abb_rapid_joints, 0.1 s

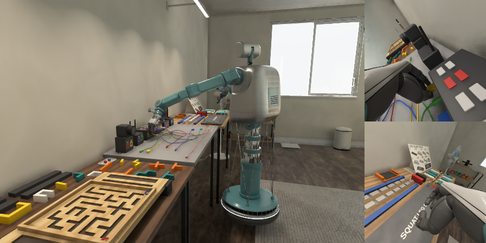R joints 32 24 -24 116 2 -98 82, 540 -235 189, 33 27 -90, 64 -77 0, 9, tips 18 30 106, 18 64 108, 6 43 74. L joints 62 59 -77 45 51 -75 122, 424 689 52, 12 6 -99, 53 -85 1, 10, tips 13 -32 125, 21 -60 126, 4 -54 126. Torso joints 349. Base. Camera -924 1715 436, 70 -69 -18, -71 -71 0
T_ROB_R: MoveAbsJ [32.2,23.7,-23.6,115.6,2.2,-98.4,82.2], vmax, fine, tool0;
T_ROB_R: g_MoveTo 9.0;
T_ROB_R: Set_thumb [17.6,29.9,106.1];
T_ROB_R: Set_index [17.5,64.3,108.1];
T_ROB_R: Set_middle [6.3,43.5,74.3];
T_ROB_L: MoveAbsJ [61.8,59.1,-77.4,45.4,51.3,-75.0,121.9], vmax, fine, tool0;
T_ROB_L: g_MoveTo 9.9;
T_ROB_L: Set_thumb [13.0,-32.2,124.7];
T_ROB_L: Set_index [20.8,-60.0,126.1];
T_ROB_L: Set_middle [4.0,-54.1,125.8];
Set_torso [349.2];
Set_base [0.0,0.0,0.0];

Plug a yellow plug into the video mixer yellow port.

T_ROB_R: MoveAbsJ [32.4,23.5,-23.7,115.1,2.2,-98.2,82.2], vmax, fine, tool0;
T_ROB_R: Set_thumb [17.7,29.6,106.2];
T_ROB_R: Set_index [17.5,64.0,108.0];
T_ROB_R: Set_middle [6.2,43.4,73.7];
T_ROB_L: MoveAbsJ [62.8,56.7,-77.1,41.1,51.0,-73.4,120.2], vmax, fine, tool0;
T_ROB_L: g_MoveTo 0.0;
T_ROB_L: Set_thumb [17.3,-58.8,114.8];
T_ROB_L: Set_index [20.0,-42.1,119.1];
T_ROB_L: Set_middle [4.9,-45.2,121.4];
Set_base [0.2,0.0,0.0];
